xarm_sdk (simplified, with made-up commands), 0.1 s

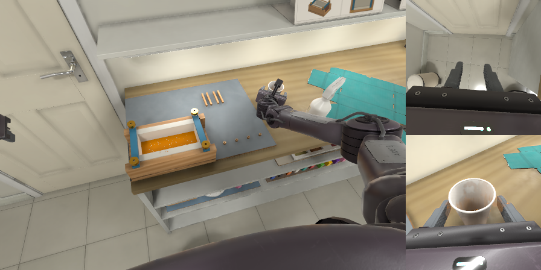R 698 -521 42, 69 -63 -34, -67 -74 0, 87. L 532 386 257, 43 25 -87, 2 -96 -26, 39. Base. Head -16 54. Camera 127 -21 653, 56 -16 -81, -28 -96 0
right.set_servo_cartesian([698.2, -521.3, 42.2, 179.9, -70.0, -42.2])
right.set_gripper_position(676)
left.set_servo_cartesian([531.9, 385.5, 257.5, -163.3, -24.6, -5.8])
left.set_gripper_position(301)
base.move(0.0, 0.0, 0.0)
head.move(-16.0, 53.8)

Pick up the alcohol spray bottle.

right.set_servo_cartesian([698.1, -521.4, 42.8, 180.4, -69.9, -42.7])
right.set_gripper_position(746)
left.set_servo_cartesian([531.7, 385.6, 257.7, -163.3, -24.6, -5.8])
base.move(0.1, -0.2, 0.0)
